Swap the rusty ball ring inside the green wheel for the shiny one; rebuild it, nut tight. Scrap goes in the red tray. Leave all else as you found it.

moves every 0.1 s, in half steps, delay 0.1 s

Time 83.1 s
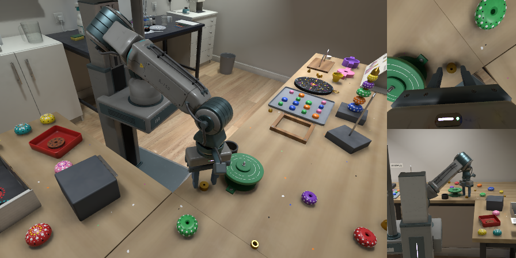C537 R515630356500600500404500472044e448542406

hold
hold
R500498500500500500460
R500498500500500500460
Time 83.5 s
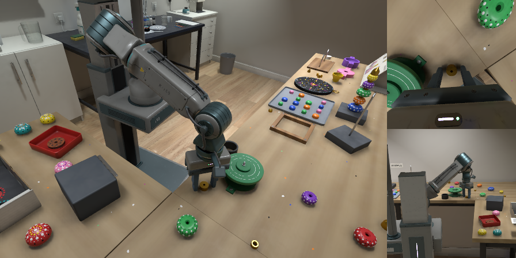C537 R515632356500600500404500472044e449543405

R500500500500500500460
R500500500500500500490
R500500500500500500490
R500500500500500500490
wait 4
R500472500
R504442501
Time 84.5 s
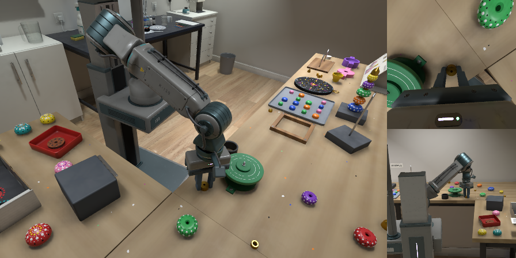C537 R515632356500600500404500472025e449543405

R515414505
R527410511500496500500
R534428513500486502500
R536454513500474502500
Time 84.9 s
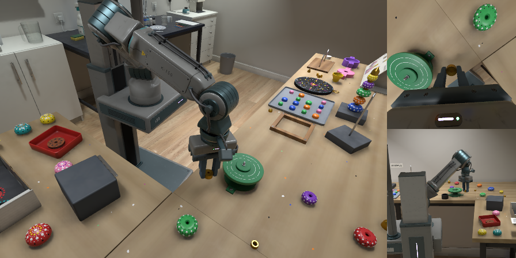C537 R518618357500600500404500472025e450537409

R537476512500466500500
R537484512500464500500
R540488516500462500500e518514490
R547492517500462500500
